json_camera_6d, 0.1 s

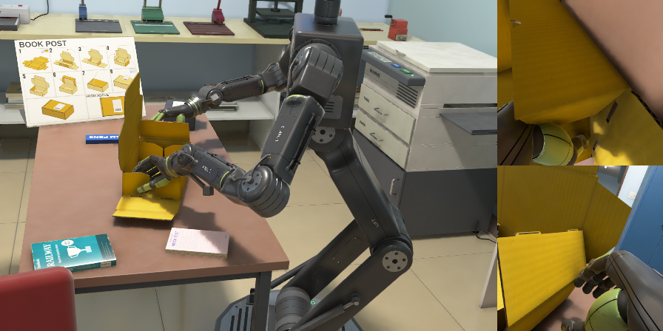R -268 -82 1858, -33 93 -16, -82 -37 -45, 43, tips 15 18 125, 21 77 126, 4 76 125, -13 76 121, -28 78 109. L -298 66 1634, -81 56 15, 7 35 -93, 0, tips 14 -45 122, 16 -57 125, 5 -55 124, -13 -50 121, -28 -54 109. Base. Camera 762, 8 -91 -40
{"right": {"position": [-0.268, -0.082, 1.858], "rotation": [0.473, 0.018, -0.881, -0.816, -0.369, -0.445], "gripper": 0.043, "thumb": [0.015, 0.018, 0.125], "index": [0.021, 0.077, 0.126], "middle": [0.004, 0.076, 0.125], "ring": [-0.013, 0.076, 0.121], "little": [-0.028, 0.078, 0.109]}, "left": {"position": [-0.298, 0.066, 1.634], "rotation": [0.575, 0.749, 0.329, 0.074, 0.353, -0.933], "gripper": 0.000, "thumb": [0.014, -0.045, 0.122], "index": [0.016, -0.057, 0.125], "middle": [0.005, -0.055, 0.124], "ring": [-0.013, -0.050, 0.121], "little": [-0.028, -0.054, 0.109]}, "base": [0.000, 0.000, 0.000]}

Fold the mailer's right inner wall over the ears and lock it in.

{"right": {"position": [-0.267, -0.085, 1.848], "rotation": [0.566, 0.084, -0.820, -0.713, -0.450, -0.538], "gripper": 0.045, "thumb": [0.015, 0.018, 0.125], "index": [0.021, 0.079, 0.125], "middle": [0.004, 0.076, 0.125], "ring": [-0.013, 0.077, 0.121], "little": [-0.028, 0.079, 0.109]}, "left": {"position": [-0.299, 0.080, 1.636], "rotation": [0.549, 0.767, 0.333, 0.080, 0.348, -0.934], "gripper": 0.000, "thumb": [0.020, -0.073, 0.106], "index": [0.020, -0.038, 0.116], "middle": [0.004, -0.048, 0.120], "ring": [-0.012, -0.048, 0.120], "little": [-0.028, -0.054, 0.109]}, "base": [0.000, 0.000, 0.000]}
